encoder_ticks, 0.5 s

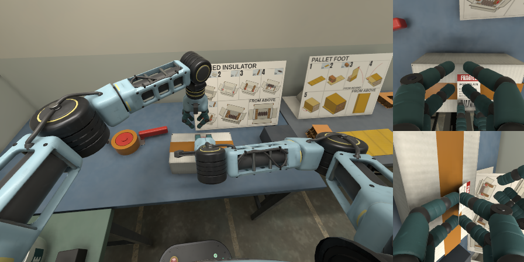R joints 62 33 -87 130 18 -99 92, 444 -65 948, 71 -3 -70, 70 -3 71, 0, tips 19 -5 131, 19 7 130, -19 6 131, -19 -6 131. L joints 87 -2 -85 58 83 -91 145, 534 -48 980, 4 0 -100, -8 -100 0, 10, tips 19 14 131, 19 -13 131, -19 -13 131, -19 13 131. Torso joints 714. Base. Head -6 50. Camera 131 -9 1410, 64 -7 -77, -10 -99 0
2752,2425,1058,3530,2255,918,3091,0,19,-5,131,19,7,130,-19,6,131,-19,-6,131,3039,2030,1078,2707,2991,1010,3696,10,19,14,131,19,-13,131,-19,-13,131,-19,13,131,714,0,0,2048,1980,2616

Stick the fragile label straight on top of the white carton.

2739,2425,1059,3531,2266,919,3095,0,19,1,128,19,-4,125,-19,-6,125,-19,7,125,3013,1993,1070,2694,2981,1024,3720,10,19,14,131,19,-13,131,-19,-13,132,-19,14,131,714,0,0,2048,1980,2616
